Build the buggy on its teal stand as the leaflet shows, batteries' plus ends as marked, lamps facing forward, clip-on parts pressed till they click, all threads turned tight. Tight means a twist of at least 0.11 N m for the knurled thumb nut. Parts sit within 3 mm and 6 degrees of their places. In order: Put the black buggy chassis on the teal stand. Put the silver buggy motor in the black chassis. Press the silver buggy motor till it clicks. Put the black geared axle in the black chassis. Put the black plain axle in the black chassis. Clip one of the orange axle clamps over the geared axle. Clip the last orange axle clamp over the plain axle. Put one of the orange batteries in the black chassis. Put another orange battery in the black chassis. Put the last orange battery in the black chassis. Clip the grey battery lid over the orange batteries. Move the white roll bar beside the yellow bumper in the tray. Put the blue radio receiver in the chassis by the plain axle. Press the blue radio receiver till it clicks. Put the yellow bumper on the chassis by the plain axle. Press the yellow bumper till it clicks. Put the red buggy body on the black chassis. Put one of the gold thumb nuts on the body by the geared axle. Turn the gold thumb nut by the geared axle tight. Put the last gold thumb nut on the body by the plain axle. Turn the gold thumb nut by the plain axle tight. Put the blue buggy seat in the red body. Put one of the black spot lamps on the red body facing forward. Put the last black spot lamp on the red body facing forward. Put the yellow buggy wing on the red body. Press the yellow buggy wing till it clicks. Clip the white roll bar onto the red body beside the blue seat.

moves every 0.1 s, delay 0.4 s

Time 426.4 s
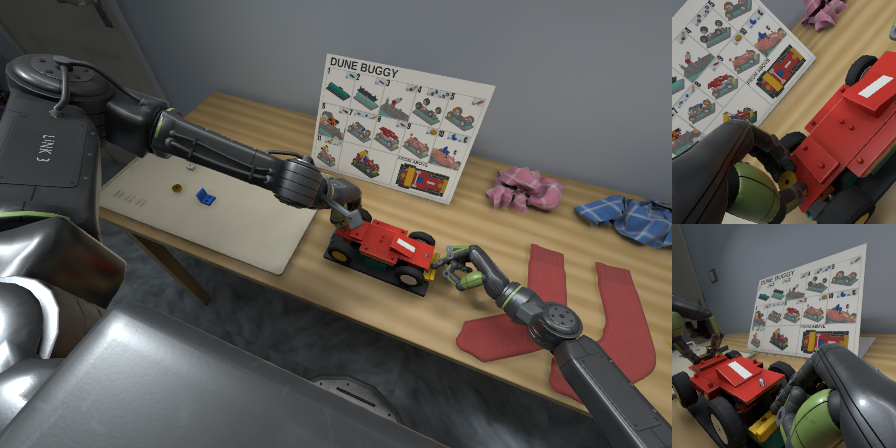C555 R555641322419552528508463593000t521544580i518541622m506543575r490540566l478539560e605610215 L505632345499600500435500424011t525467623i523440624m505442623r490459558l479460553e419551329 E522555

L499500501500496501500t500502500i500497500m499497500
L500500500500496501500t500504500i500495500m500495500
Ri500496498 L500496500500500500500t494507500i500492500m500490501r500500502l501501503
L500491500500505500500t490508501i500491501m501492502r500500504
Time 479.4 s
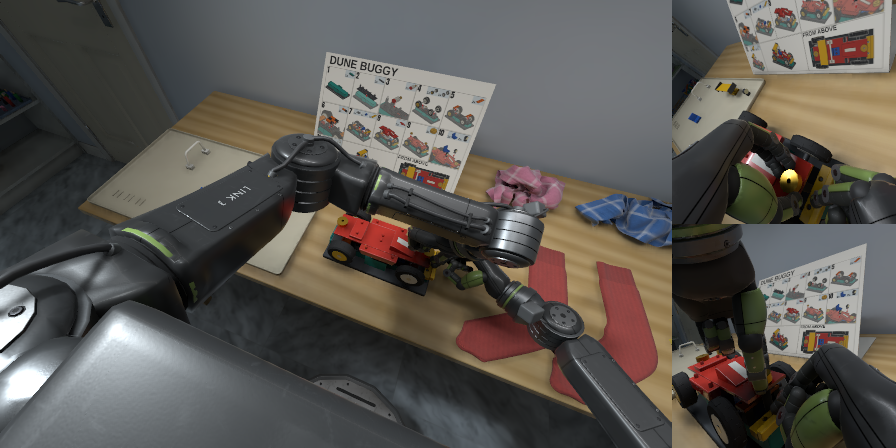C555 R555640322419552528508463593000t521544580i518542622m506543575r490540566l478539560e606609215 L548631324500600499552499415022t515473624i524435625m506436624r491458556l478458551e488573322 E522555

L500500500499523500500t502484496i499504499m500504498r500500498l500499498e487489510
L500500500500543500500t503476493i499508497m499508496r500500497l501500497
L500500501500553500500t502479493l501500497
L500500501500555500500t501478493i499509497m500508497r500500497l501499497e462481519
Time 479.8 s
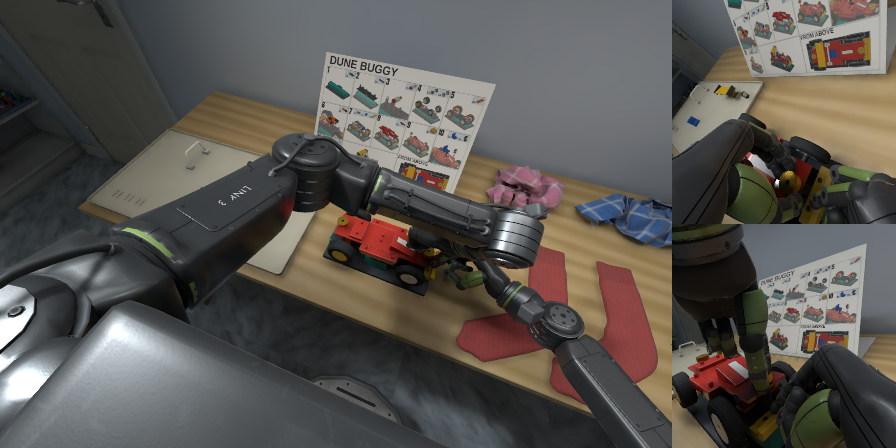C555 R555640322419552528508463593000t521544580i518542622m506543575r490540566l478539560e605609215 L548631324499600500549500413021t514474624i524438625m506438625r490460566l479461559e488573322 E522555

L500500501500555499500r500500497l501500498
L500500501500555499500l500500498e458480514
L501500500500555500500t499479493r500499497l500500498
L501500500500552500500e469480507
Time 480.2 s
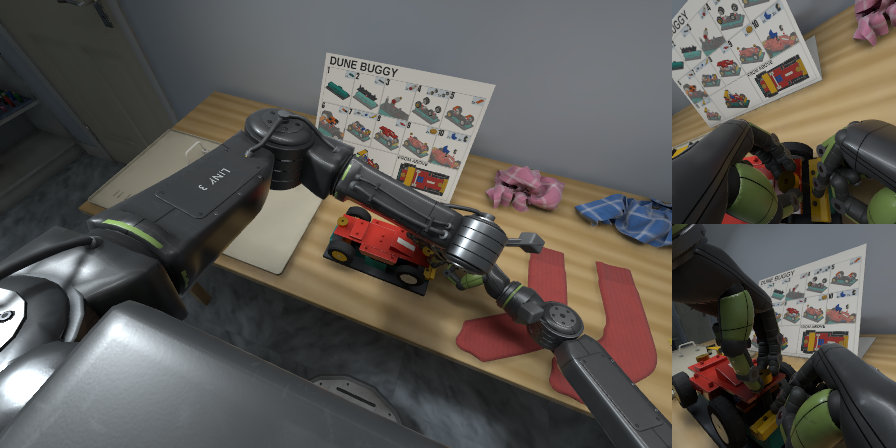C555 R555640322419552528508463593000t521544580i518542622m506543575r490540566l478539560e606609215 L549632324499600500481500402015t517469624i524439624m505439624r490460562l479461556e476565330 E522555

L501500500500533499500
Lt495479492r500499498l500499498
L502500500500502499500
hold
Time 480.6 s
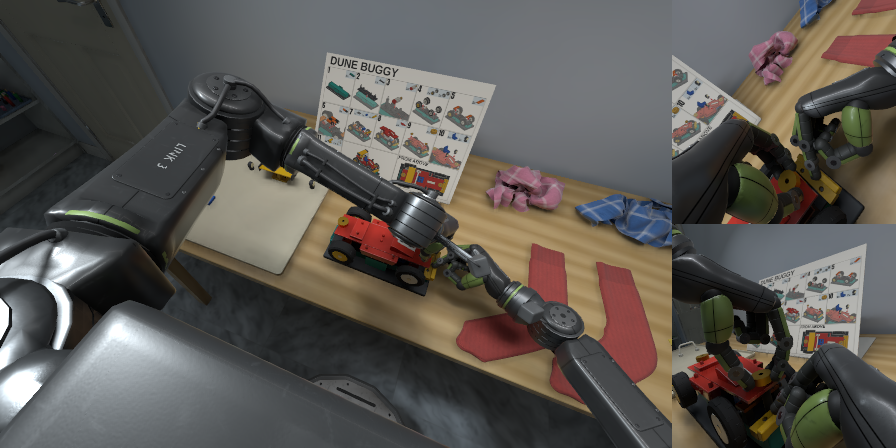C555 R555640322419552528508463593000t521544580i518541622m506543575r490540566l478539560e606609215 L549632324498600501413499450015t519469624i524439624m506440624r490459559l479460553e461557334 E522555

Lt494479493r500499498l500499499
Ri500497498 Lt495484495i499506498m500505498r500499499
L502499500500502500500t498495498i500502499m500502499
L501499500500499500500t500501500i500499500m500499500r500501501l500501501
L501499500500479500500t500503500i500497500m500497500
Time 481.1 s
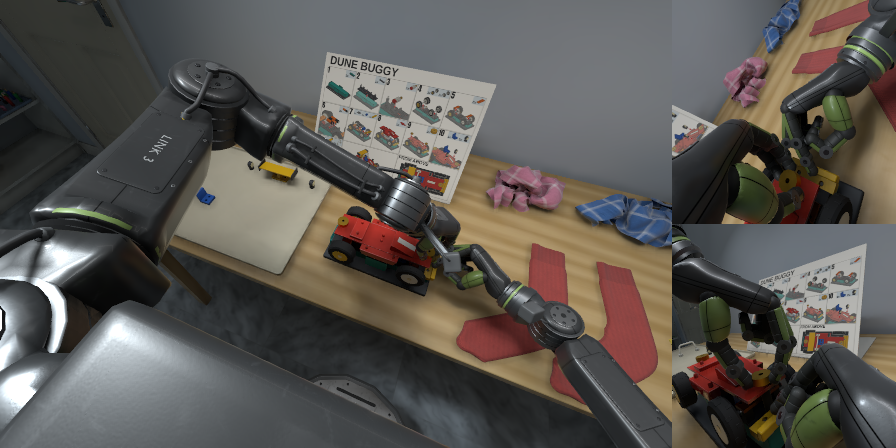C555 R555640322420553528508463593000t521544580i518542622m506543575r490540566l478539560e606609215 L549632324499600500411499454015t519469624i524439624m506440624r490458557l478459552e459556335 E522555

Ri500496498 L501499500500457500500e524517495
L500499500500446500500
Ri501495498 L500499499501443500500e542519488
L499500499501443500500
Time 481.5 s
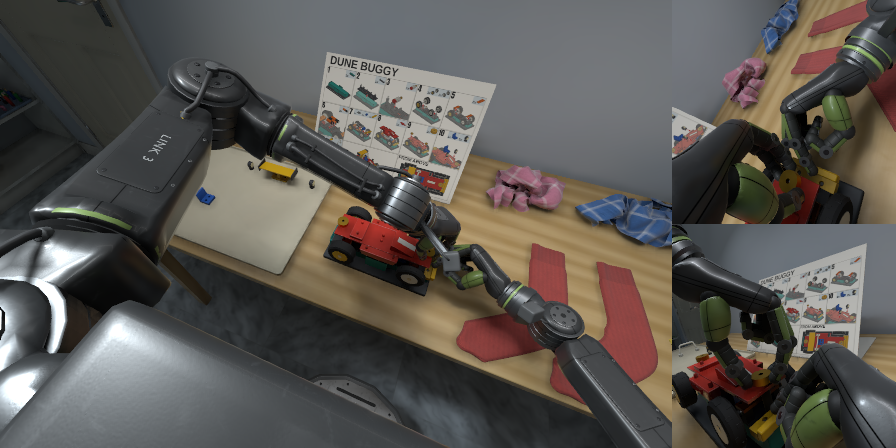C555 R555640322419552528508463593000t521544580i518542622m506543575r490540566l478539560e606609215 L549632324499600500413499451018t519471624i524438624m506439624r490458557l478459551e460557334 E522555

Ri501494497 L499499499501443500500e543520481
L498499500500443501500
L498499499500446501500t501498500
L498500498500466501500
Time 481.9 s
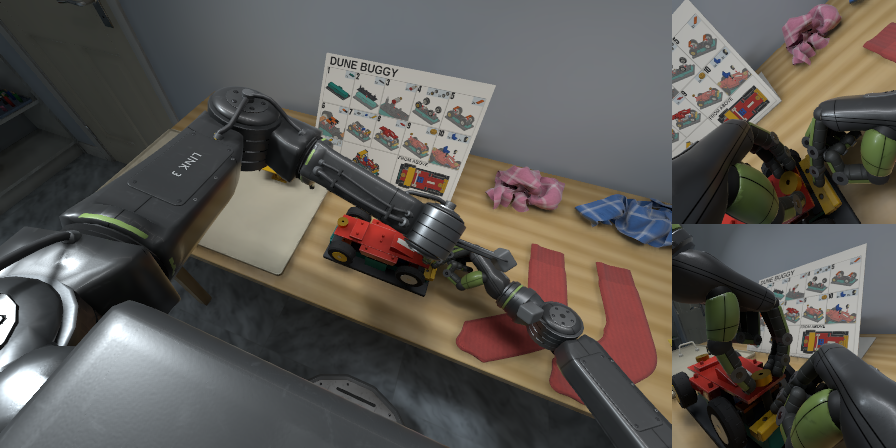C555 R555640322419552528508463593000t521544580i518542622m506543575r490540566l478539560e606609215 L549632324500600499472499404022t518474624i524435624m506437624r490459557l478460552e475566330 E522555

Ri501494497 L499500499501488501500
Ri501493497
L499499500500500500500
Lt496501500i500502501m501502501r500501509l501501508
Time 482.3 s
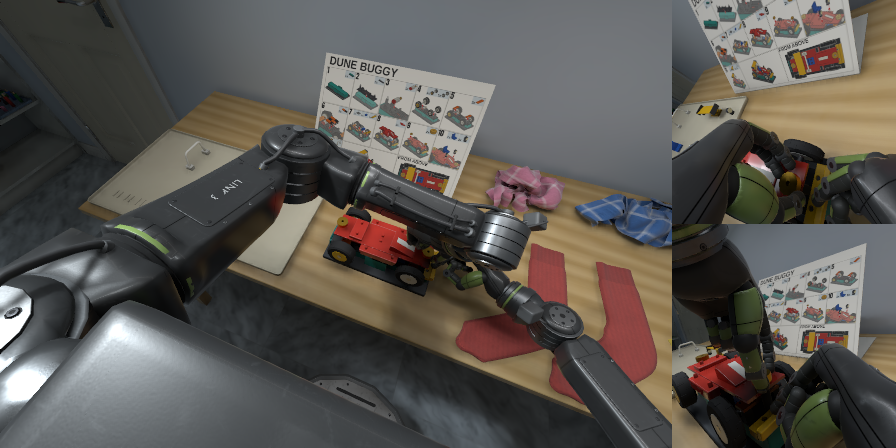C555 R555640322419552528508463593000t521544580i519542622m506543575r490540566l478539560e605610215 L548632324500600499548499412022t519473624i524435624m506437624r490459557l478460552e488574322 E522555

L498499500
Ri501494497 L498499499500501500500i500503501
L498499499500502500500t499495499i499500500
Ri501495497 L499500499500506500500t501485497i499504499m499504498r500500498l500500498
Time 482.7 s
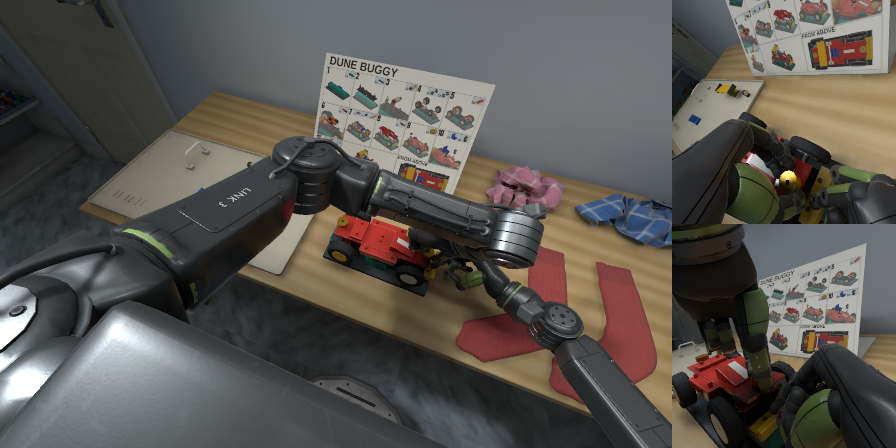C555 R555640322419552528508463593000t521544580i519541622m506543575r490540566l478539560e605610215 L548632324499600499552500415022t519473624i524435624m506437624r490459557l478460552e488574322 E522555

L500500500500524500500t502477493i498508497m499508496r500500497e486489511
Ri500496498 L500500501500543500500t501477492i499510496m499509495l501500497
L500500501500553499500t500477492i499511496m500511495r500500497l501499497e465479521
Ri500494497 L500500501500556499500m500510496r500500497
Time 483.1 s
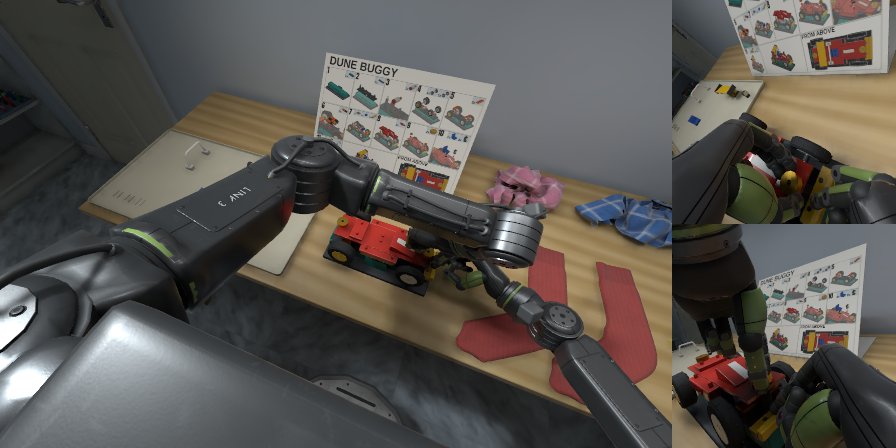C555 R555640322419552528508463593000t521544580i519541622m506543575r490540566l478539560e605610215 L548632324499600499548500413019t516472624i523437625m507439625r490460566l479461559e488573322 E522555

Ri501493497 L500500501500556500500t496478493l500500498e458479517
Ri501494497 L501500500500553500500t494478492r500500497l500500498
L501500499500534500500t491477492m500506498l500500498
L501500499500514499500
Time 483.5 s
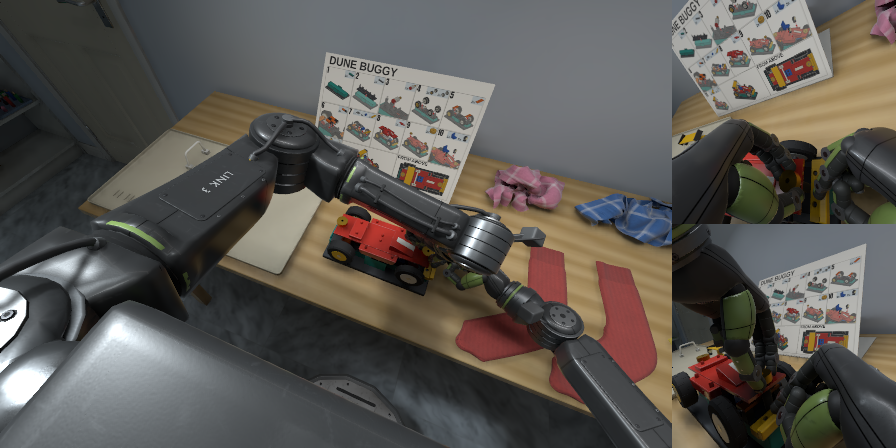C555 R555640322419552528508463593000t521544580i518542622m506543575r490540566l478539560e606609215 L548632324499600500491500400015t520470624i524439624m506440624r490460562l479460556e475565330 E522555

Ri497497498 Lt491477492m500503499r500499498l500499498
hold
Lt494484495i499508498
L502499499500502500500t498495498i499503499m500501499r500500501l500501501
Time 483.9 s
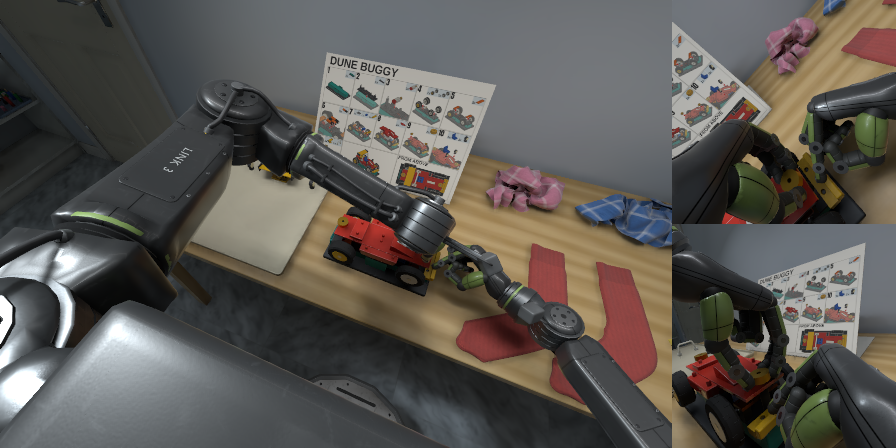C555 R555641322420553528508463593000t521544580i522540621m506543575r490540566l478539560e606609215 L548632325499600500436499423014t522470624i524438625m506444623r491460559l479460553e464561333 E522555

L502499499500500500500t501502500i500499500m500499500r500501501l500501501
L502499499500485500500t500503500i500497500m500497500e513504497
L501499498500468500500t500503500i500496500m500496500
L500499498500459500500i500497500e532513490
